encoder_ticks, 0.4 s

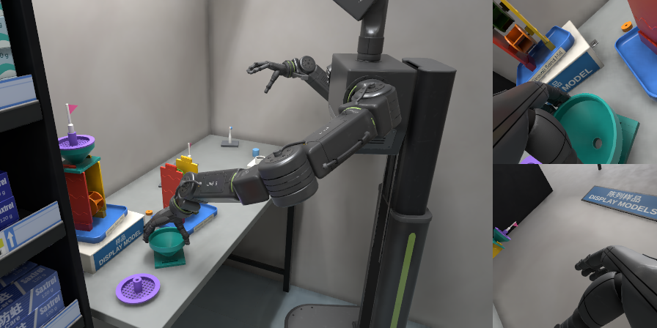R joints -34 35 66 136 109 -52 -32, 351 -372 357, 69 32 -65, 59 27 76, 81, tips 13 -10 103, 18 89 104, 3 90 105, -11 90 102, -24 88 86. L joints 71 50 -99 92 45 -39 52, 577 221 54, 1 0 -100, -97 23 -1, 81, tips 13 17 100, 18 -94 102, 3 -92 104, -10 -88 102, -24 -86 87. Torso joints 765. Base. Camera 325 1114 675, 4 -91 -40, -100 -5 1
1660,2451,2796,3594,3285,1460,1684,81,13,-10,103,18,89,104,3,90,105,-11,90,102,-24,88,86,2860,2615,918,3091,2559,1610,2642,81,13,17,100,18,-94,102,3,-92,104,-10,-88,102,-24,-86,87,765,0,0,2048

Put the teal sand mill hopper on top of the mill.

1659,2451,2797,3594,3286,1460,1683,81,13,-10,103,18,89,104,3,90,105,-11,90,102,-24,88,86,2875,2625,921,3109,2575,1593,2633,81,12,5,103,18,-83,105,3,-87,105,-11,-84,103,-24,-86,86,765,0,0,2048
